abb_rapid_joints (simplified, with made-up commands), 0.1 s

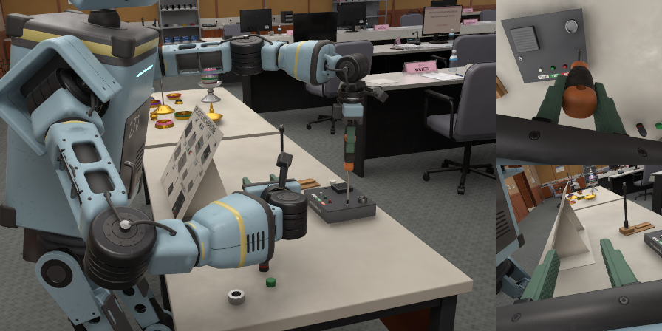R joints 50 51 -52 99 147 -67 -92, 382 -131 221, -24 97 -5, 97 24 0, 50. L joints 107 9 -103 44 -78 85 -149, 624 127 215, -1 0 -100, -6 -100 0, 32. Torso joints 493. Base. Camera 387 -1139 608, -3 94 -33, 100 2 -4
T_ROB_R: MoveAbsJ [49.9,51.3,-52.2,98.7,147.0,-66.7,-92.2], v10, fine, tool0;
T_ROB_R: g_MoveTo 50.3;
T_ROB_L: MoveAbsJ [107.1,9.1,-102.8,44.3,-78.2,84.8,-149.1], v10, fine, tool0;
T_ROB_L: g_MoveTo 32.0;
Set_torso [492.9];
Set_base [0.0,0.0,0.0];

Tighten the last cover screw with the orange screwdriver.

T_ROB_R: MoveAbsJ [50.0,51.2,-52.2,98.6,147.0,-66.7,-92.2], v10, fine, tool0;
T_ROB_L: MoveAbsJ [106.9,9.1,-103.0,44.5,-78.6,84.3,-149.2], v30, fine, tool0;
T_ROB_L: g_MoveTo 0.7;
Set_base [0.0,0.2,0.0];
